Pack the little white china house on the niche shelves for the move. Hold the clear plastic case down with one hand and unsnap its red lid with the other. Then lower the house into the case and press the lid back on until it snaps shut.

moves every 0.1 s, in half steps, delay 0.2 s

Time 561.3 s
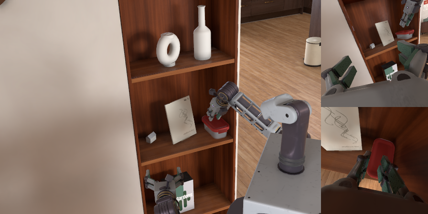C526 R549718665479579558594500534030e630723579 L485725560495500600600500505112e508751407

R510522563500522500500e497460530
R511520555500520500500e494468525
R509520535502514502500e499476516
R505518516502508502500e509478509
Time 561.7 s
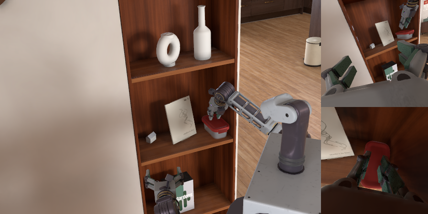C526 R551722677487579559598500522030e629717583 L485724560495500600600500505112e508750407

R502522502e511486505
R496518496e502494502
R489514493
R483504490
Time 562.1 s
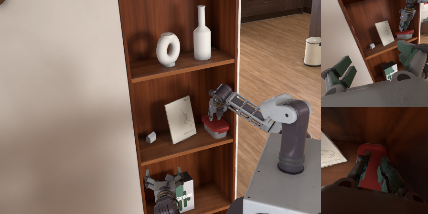C526 R552728682491579560599500515030e630713585 L485724560495500600600500505112e508751407

R479502488
R477502486
R475500486
R477496486
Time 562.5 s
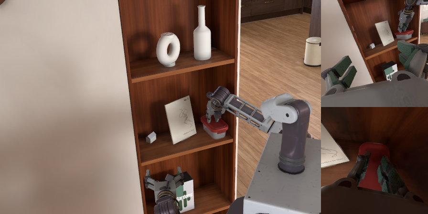C526 R549729681491579561599500515030e629713586 L485724560495500600600500505112e508750407

R481488488500500500505
R491470489500498500500
R501456486500494502531
R510464477500488502500
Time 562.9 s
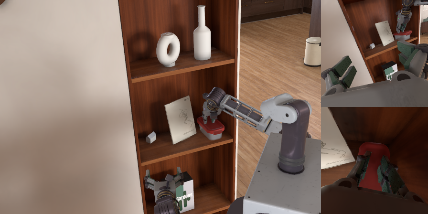C526 R544729679491579561599499515031e627712587 L485725560495500600600500505112e508750407

R515482468500484500540
R517494462500482500527
R517494462500482500531
R515496466500484500500
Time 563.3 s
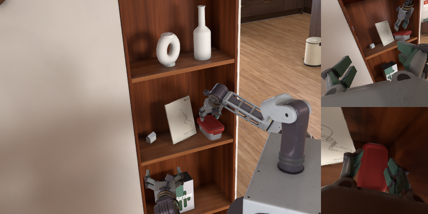C526 R545723675486579560597500522077e630712586 L485724560495500600600500505112e508750407

R514496473500486500500
R508496483
R505496491500496498500
hold
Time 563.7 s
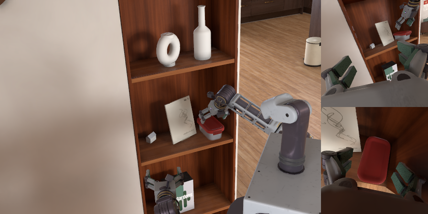C526 R548723668479579558594500534108e634717580 L485724560495500600600500505112e508750407

R500496498500500500500
R502498498
R504512504
R507526509500498500500
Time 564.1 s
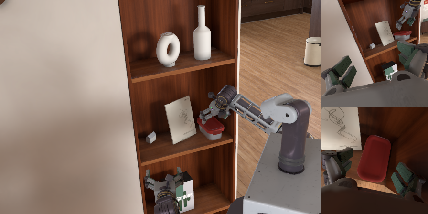C526 R548723668478579557593500536108e635717580 L485725560495500600600500505112e508750407

R505532514
R501530514
R497526514
R493524515
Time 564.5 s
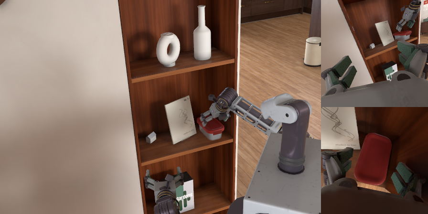C526 R549728670478579557593500536108e635719579 L485724560495500600600500505112e508750407

R493520513
R495518511
R499510506
hold
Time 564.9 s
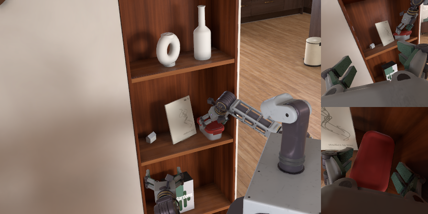C526 R548734674478579557593500536108e634719579 L485724560495500600600500505112e508750407

hold
R502494496500500500478
hold
hold
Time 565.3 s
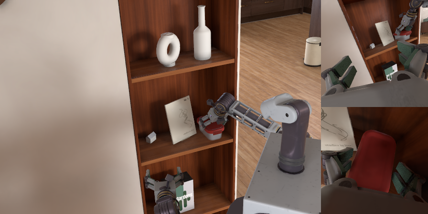C526 R547736675478579557593500536108e634719579 L485724560495500600600500505112e508750407

hold
hold
hold
hold
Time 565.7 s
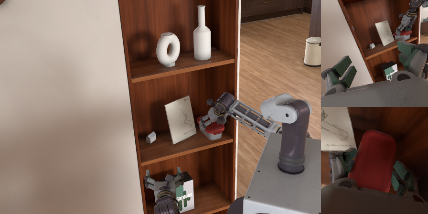C526 R547736675478579557593500536097e634719580 L485724560495500600600500505112e508750407

hold
R502498498
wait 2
R504484484
R505470467
R499462444502504500500
R487462423500506500500
R475464406500508500500
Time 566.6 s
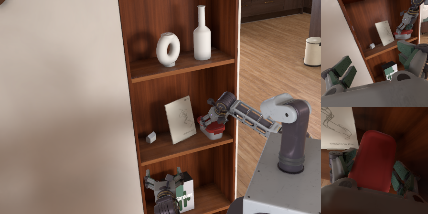C526 R548733671478579557593500536097e635719579 L485725560495500600600500505112e508750407

R465464401500508500500
R454470400500508500500
R447470403500508500500e487464533
R443472403498510500500e482452544
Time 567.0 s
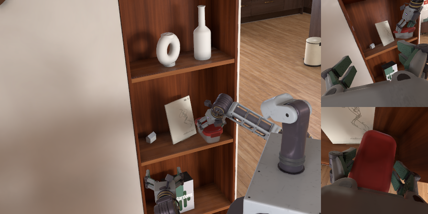C526 R542726652482579559595500530097e635721577 L485724560495500600600500505112e508750407

R445474405498510500500e468456543
R448474414498508500500
R451476424500506500500e460452542
R454480436500504500500e466432545
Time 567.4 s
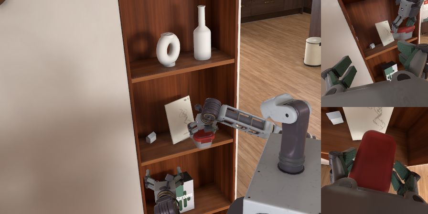C526 R530721632486579560597500523097e631713584 L485724560495500600600500505112e508750407

R463486449500504502500e469436537
R470488461498504502500e468458525
R472488462498504500500e459492514
R473488464500504500500
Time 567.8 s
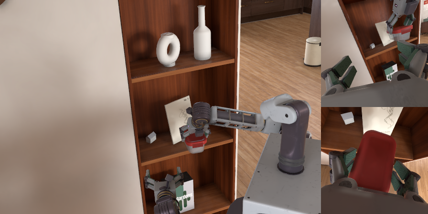C526 R520719621488579560598500519097e624701593 L485725560495500600600500505112e509751407

R464490461500504500500
R456490456500506500500
R451488450500506502500
R451488452500504502500e426510499
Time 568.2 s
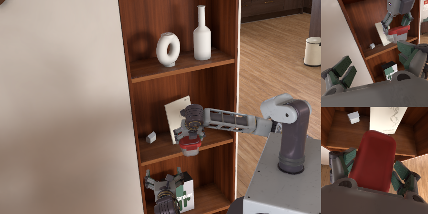C526 R513717613490579560599499516097e614703595 L485725560495500600600500505112e508750407

R456490460500504500500e443478511
R463492467500504500500e453460516
R465494471e459456514
R463494471498502502500e457458510
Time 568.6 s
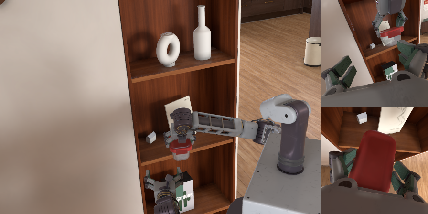C526 R502716605493579561599499512097e599705595 L485725560495500600600500505112e509751407

R459492470498504502500e450460507
R455494466500504500500e442460503
R452492464500504500500e440462500
R455492466500504502500e445466497
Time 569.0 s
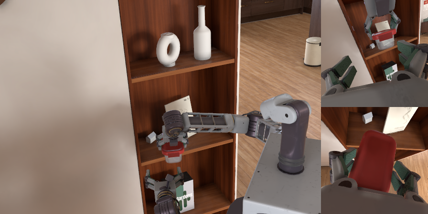C526 R494715599494579561600500509097e590697598 L485725560495500600600500505112e509751407

R459492470500504502500e447472493
R472494477e461480494
hold
R499496494
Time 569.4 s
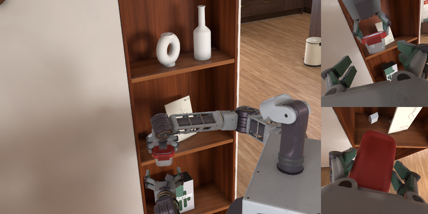C526 R484715593497579561600500506097e578689598 L485725560495500600600500505112e509751407

hold
R502496498500502500500
hold
hold
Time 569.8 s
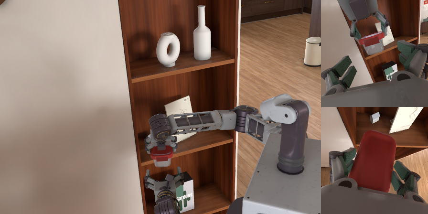C526 R483715592496579561600500506097e576688597 L485724560495500600600500505112e509751407

hold
L500498518
L498500540
L498502562500502500500e471476557
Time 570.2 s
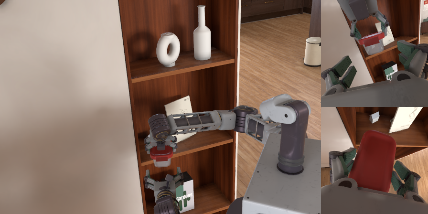C526 R483715592497579561600500506097e576688597 L485725560495500600600500505112e509751407

L497502571
L495498571500502500500
L496498563
L499496554
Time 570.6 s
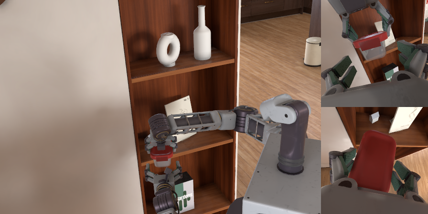C526 R483715593497579561600500506097e576688597 L484726574496500600600500504112e505747418

L500496544
L499494534
L500496524
L501496512
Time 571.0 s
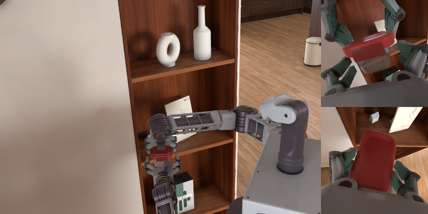C526 R483715592497579561600500506097e576688597 L484726586497500600600500503112e503741429

hold
hold
L502496496500500500460
L502496496500500500460
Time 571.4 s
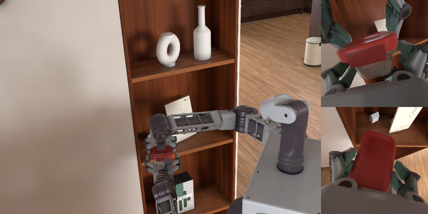C526 R483715593497579561600500506097e576688597 L484726589496500600600500504112e502740432

L502496496500500500460
L502496498500500500469
hold
hold
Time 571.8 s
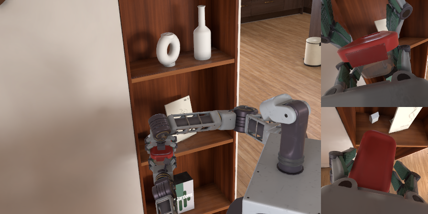C526 R483715593497579561600500505097e576688597 L483726589496500600600500504079e502740432

hold
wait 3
R502488496e496490500
R504480496e496480502
R504474496e496478502
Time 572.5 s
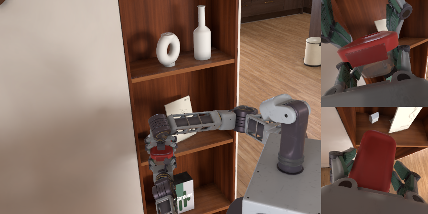C526 R483715593497579561600500506097e576688597 L483726589496500600600500504078e502740432

R503472494e496478502
R501468494e492476501
R502478496e494480501 L502494496
R502476496e494480501
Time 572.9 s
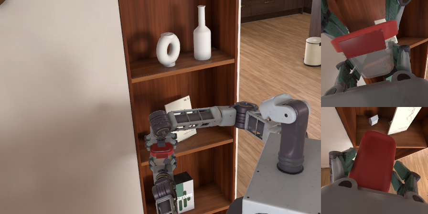C526 R484711593497579561600500505097e576684598 L484726589496500600600500504078e503740432

R502476498e496484500
R502474498e496480500
R502472496e498474502
R502474496e496478500
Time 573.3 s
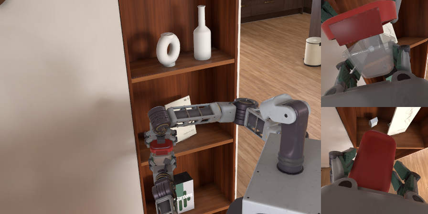C526 R484706593497579561600500506097e576680599 L483726589496500600600500504078e502740432

R502476496e494486499
R502480498e498488500
hold
hold
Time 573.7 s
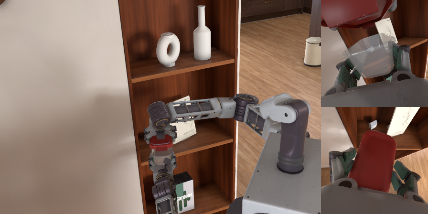C526 R484701592497579561600500506097e575675599 L483725589496500600600500504078e502739432

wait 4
L504496496
hold
L504494498
hold
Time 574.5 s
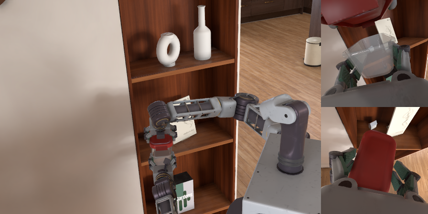C526 R484701593497579561600500506097e576674599 L484726589496500600600500504078e502740432

hold
R515498513500498500500e516490504
R533498533500496500500e547480514
R554498557500494500500e576484517
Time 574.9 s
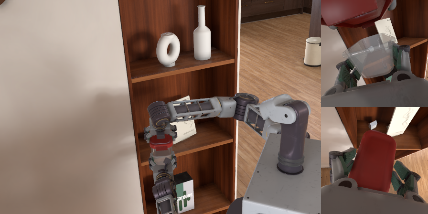C526 R484702593497579561600500506097e576674599 L484726589496500600600500504078e503740433

R565504570500494500500e592496516
R574506577500492500500
R576510577500492500500
R577516573500492500500
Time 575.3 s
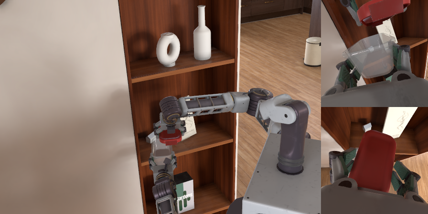C526 R495703606494579561599500510097e591671602 L484726589496500600600500504078e503740433

R579520571502490500500
R581524569502490500500
R582528565500490500500 L502496496
R584532562500490500500
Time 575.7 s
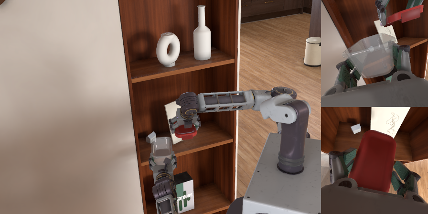C526 R512707622490579561598499517097e615671601 L484726589496500600600500504078e503740432

R584536560500492500500
R586536558500492500500
R584538558500490500500
R582538561502490500500
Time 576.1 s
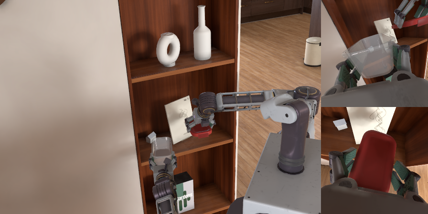C526 R530715635486579559597499524097e637669594 L484726589496500600600500504078e502740432

R576540565502490500500
R557542575500492500500e528500481
R534546583500494500500
R506544590500494502500
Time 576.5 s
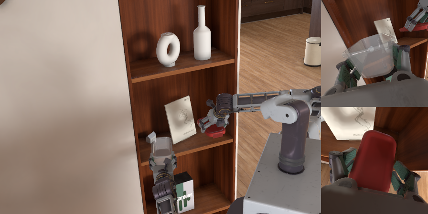C526 R547725649482579558595499531097e652665585 L484726589496500600600500504078e502740432

R486544590
R479540574502496500500
R481538554
R490534527
